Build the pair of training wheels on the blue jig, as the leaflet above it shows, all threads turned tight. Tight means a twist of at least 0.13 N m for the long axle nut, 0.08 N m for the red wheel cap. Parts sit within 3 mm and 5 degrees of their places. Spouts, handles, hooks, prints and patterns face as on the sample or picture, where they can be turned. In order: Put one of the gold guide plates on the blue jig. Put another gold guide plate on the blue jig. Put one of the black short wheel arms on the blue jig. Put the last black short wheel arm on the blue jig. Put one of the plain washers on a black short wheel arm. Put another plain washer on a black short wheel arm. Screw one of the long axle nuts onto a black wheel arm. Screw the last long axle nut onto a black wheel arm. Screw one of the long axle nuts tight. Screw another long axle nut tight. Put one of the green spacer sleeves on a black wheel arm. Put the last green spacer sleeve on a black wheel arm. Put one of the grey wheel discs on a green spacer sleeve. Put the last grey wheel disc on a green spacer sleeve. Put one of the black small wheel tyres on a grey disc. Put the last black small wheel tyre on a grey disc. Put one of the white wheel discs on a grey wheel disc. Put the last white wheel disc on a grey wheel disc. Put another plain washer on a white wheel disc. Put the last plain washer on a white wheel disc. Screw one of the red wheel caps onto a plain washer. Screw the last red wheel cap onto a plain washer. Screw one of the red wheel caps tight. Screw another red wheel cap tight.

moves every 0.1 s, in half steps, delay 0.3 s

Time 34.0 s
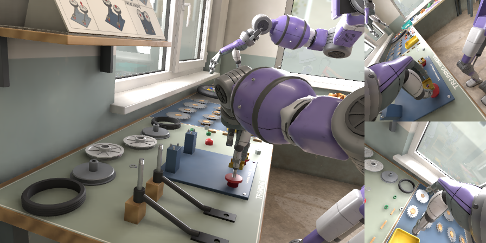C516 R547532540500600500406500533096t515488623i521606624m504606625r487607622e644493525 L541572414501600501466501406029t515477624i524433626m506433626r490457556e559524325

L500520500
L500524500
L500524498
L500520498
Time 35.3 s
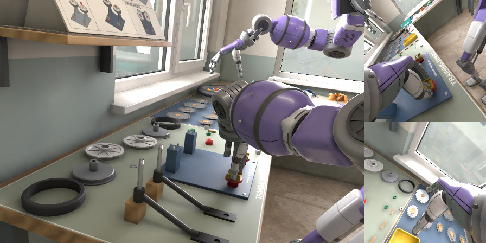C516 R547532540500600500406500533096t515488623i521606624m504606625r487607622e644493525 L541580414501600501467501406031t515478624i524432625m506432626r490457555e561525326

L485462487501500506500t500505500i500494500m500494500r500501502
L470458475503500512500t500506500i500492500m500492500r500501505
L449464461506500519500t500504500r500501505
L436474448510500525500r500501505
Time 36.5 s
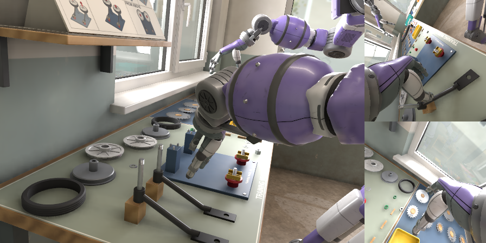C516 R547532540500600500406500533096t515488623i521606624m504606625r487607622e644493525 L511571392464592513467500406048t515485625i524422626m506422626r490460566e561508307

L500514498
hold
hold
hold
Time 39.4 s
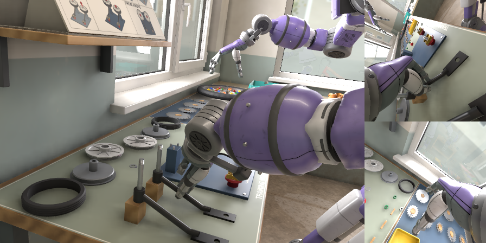C516 R547532540500600500406500533096t515488623i521606624m504606625r487607622e644493525 L508582389461591514467500406007t515465624i523443625m506443625r490460564e562512310

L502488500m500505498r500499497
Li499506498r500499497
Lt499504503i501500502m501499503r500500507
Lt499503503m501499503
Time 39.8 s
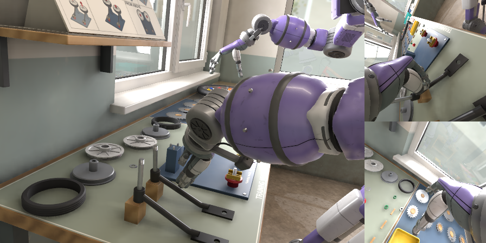C516 R547532540500600500406500533096t515488623i521606624m504606625r487607622e644493525 L508577389460591514467500406000t516455622i523447624m505450622r490460560e562510308

L500498500t499509502i501494501m501491502r500501506
L500490502500496500500t499513501i500489500m500486501r500500502
L498482502500494500500t500514500i500486500m500485500r500500501
L492488503500494500500t500510500
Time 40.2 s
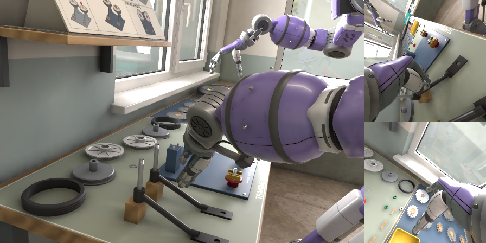C516 R547532540500600500406500533096t515488623i521606624m504606625r487607622e644493525 L508577389461591514467500406000t516458624i524447626m506449625r490460564e562510308

L488500505
L492510505500498500500
L496512502
L500508500
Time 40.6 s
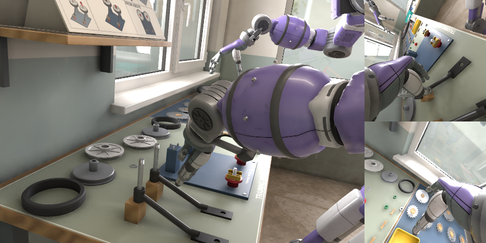C516 R547532540500600500406500533096t515488623i521606624m504606625r487607622e644493525 L507574390460591513470500405024t515472625i524433626m506434625r490460566e562509308

hold
L500502500
hold
L500502500
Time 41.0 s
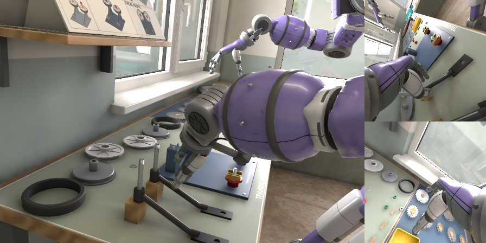C516 R547532540500600500406500533096t515488623i521606624m504606625r487607622e644493525 L506576390460591512471500404027t515474625i524432626m506432625r490460566e561511309

L500514500
L500526500
L500528500
L500522502502500502500
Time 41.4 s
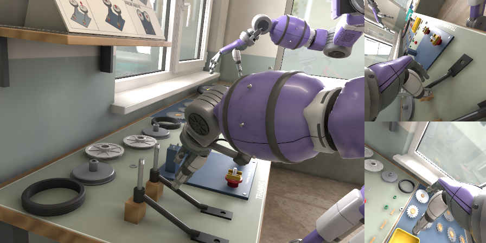C516 R547532540500600500406500533096t515488623i521606624m504606625r487607622e644493525 L506578390460591512471500404027t515474625i524432626m506432625r490460566e562511309

L500514502
L502506500500500500500
hold
hold
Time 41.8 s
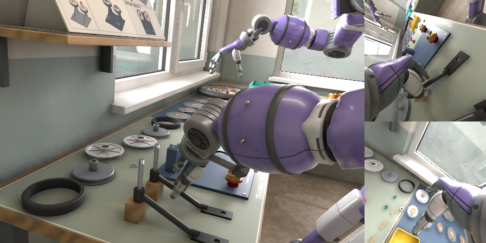C516 R547532540500600500406500533096t515488623i521606624m504606625r487607622e644493525 L506582390459590513470500404027t515474625i524432626m506432625r490460566e562513311

Lt500496500i500504500m500502500
Lt500494500i500506500m500505500
Lt500494500i500506500
Lt500495500i500507500m500505500
Lt500495500i500506500m500505500
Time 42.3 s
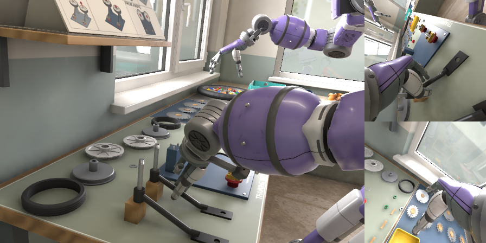C516 R547532540500600500406500533096t515488623i521606624m504606625r487607622e644493525 L506583390459591513471500404024t515472625i524434626m506433625r490460566e562514311

Lt500495499i500507499m500505500
Lt500495499m500505500
Lt500500499i500502499m500502500
Lt501492497i499505498m500502498r500500499
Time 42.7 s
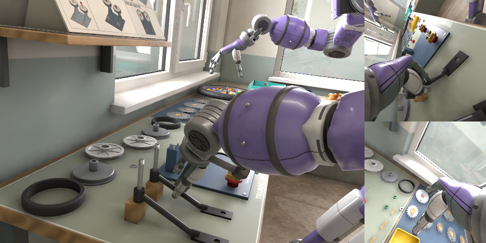C516 R547532540500600500406500533096t515488623i521606624m504606625r487607622e644493525 L506583390459591513471500404011t515466625i524441626m506440625r490460566e562514311

Lt501484495i498508497m500505497r500500497
Lt502478492i497511496m499508496
L500496500r500500497
L500486500t502481493r500500497
L498476500
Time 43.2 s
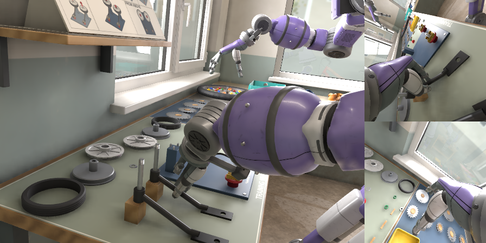C516 R547532540500600500406500533096t515488623i521606624m504606625r487607622e644493525 L506583390460591513471500404007t515464624i524443625m506442625r490460564e562514311

L500472500r500500497
L500474500
L502484500r500499497
hold
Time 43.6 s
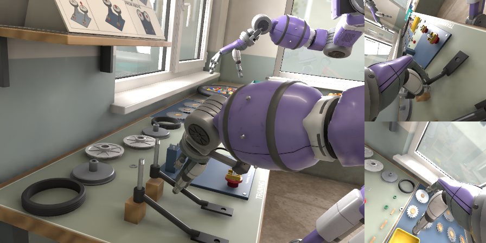C516 R547532540500600500406500533096t515488623i521606624m504606625r487607622e644493525 L506580390459591513471500404007t515464624i524443626m506442625r490460561e562512310

hold
Lr500499498
L500496502
L503484510
L510468525
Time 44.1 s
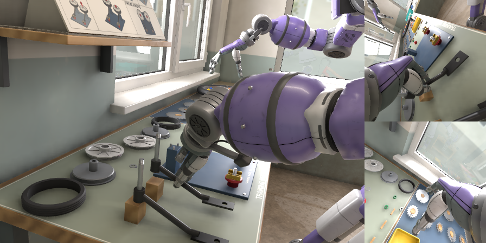C516 R547532540500600500406500533096t515488623i521606624m504606625r487607622e644493525 L506577390459591513471500404007t515464624i524443626m506442625r490459557e562511309

L518458550
L526458570500502500500
L531464583
L533468587502502498500
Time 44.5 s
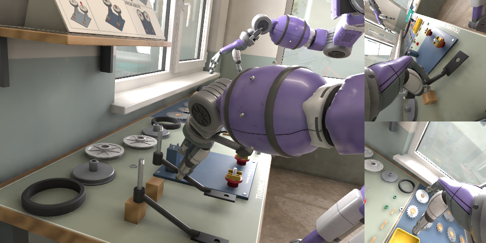C516 R547532540500600500406500533096t515488623i521606624m504606625r487607622e644493525 L507572394459591513471500404007t515464624i524443626m506442625r490458556e561511309

L534474591502502498500e494552566
L532480591e496550574
L534484591500504500500e493546578
L532488591
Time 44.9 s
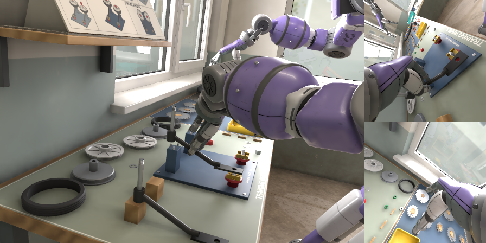C516 R547532540500600500406500533096t515488623i521606624m504606625r487607622e644493525 L515565415460591514469501405007t515464624i523443626m506442625r490458556e558521322

L532494591502502498500
L532496593502502498500
L532502591
L531508585
